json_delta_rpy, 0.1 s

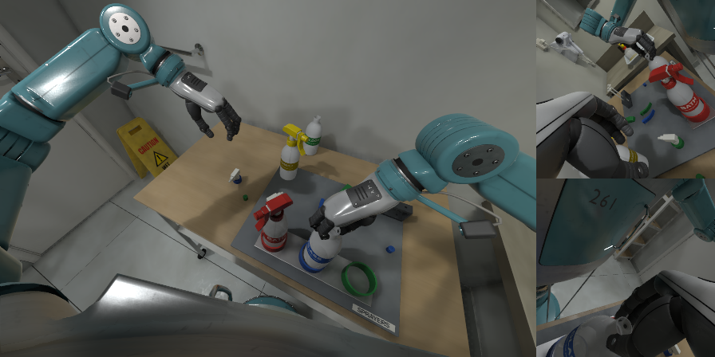R 288 -84 1055, 0 0 -100, -31 95 0, 18, tips 15 29 124, 21 62 125, 4 61 125. L 454 201 1123, 7 -11 -99, 5 99 -10, 38, tips 16 -21 124, 21 -73 125, 4 -73 125. Base. Camera 128 15 1397, 61 12 -78, 20 -98 0

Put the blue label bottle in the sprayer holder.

{"right": {"position": {"x": 1.0, "y": 0.7, "z": -2.2}, "grip": 0.03, "thumb": {"thumb_x": 0.0, "thumb_y": 1.1, "thumb_z": -1.0}}}
